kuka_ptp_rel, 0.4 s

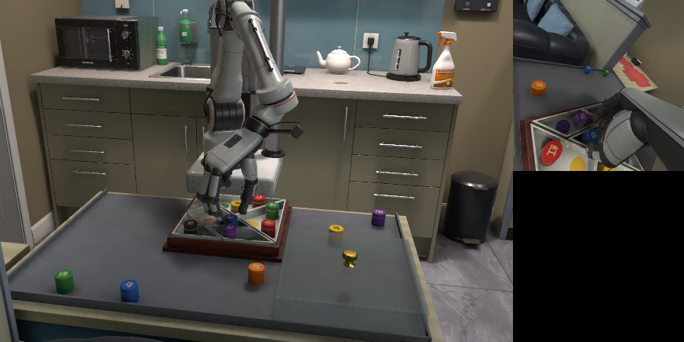R joints -26 14 107 -62 69 82, 603 130 861, 0 0 -100, 62 -79 0, 42, tips 21 35 177, 34 100 178, 9 97 178, -14 58 88, -30 55 81. Torso joints 373. Base. Camera 1637 336 1363, -93 -13 -36, -15 99 2

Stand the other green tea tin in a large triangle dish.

PTP_REL {A1 7.92, A2 3.34, A3 -6.61, A4 1.71, A5 -2.81, A6 -7.73}
GRIP(42.5)
SET_index({index_x 0.1, index_y -2.3, index_z 0.1})
SET_middle({middle_x 0.0, middle_y 1.1, middle_z 0.0})
SET_ring({ring_x 0.1, ring_y -0.1, ring_z 2.7})
SET_little({little_x -0.5, little_y 1.0, little_z 1.8})
